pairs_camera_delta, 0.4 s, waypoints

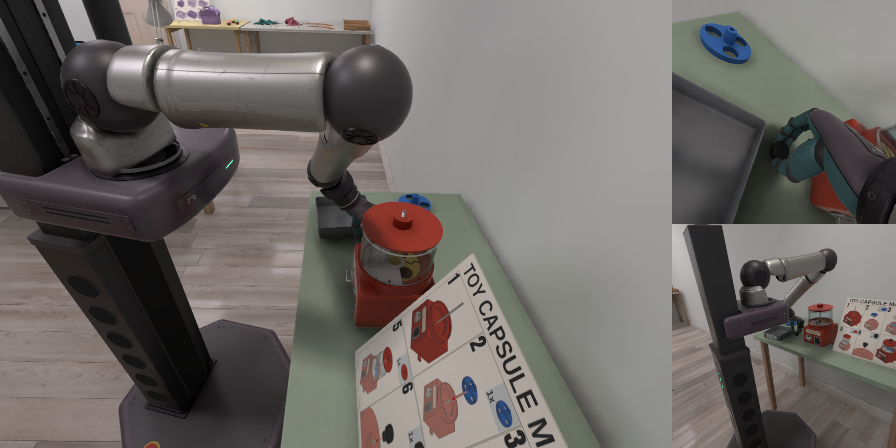R 85 41 838, -2 79 61, 100 3 0, 23, tips 14 27 124, 24 65 125, 6 65 125, -10 43 56, -22 42 51. Base. Camera 1293, 3 -79 -61

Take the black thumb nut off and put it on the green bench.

position x=+0 y=+0 z=+0 grip=+4 thumb thumb_x=+0 thumb_y=-3 thumb_z=+0 index index_x=+0 index_y=+3 index_z=+0 middle middle_x=+0 middle_y=+3 middle_z=+0 ring ring_x=+0 ring_y=+0 ring_z=+0 little little_x=+0 little_y=+0 little_z=+0
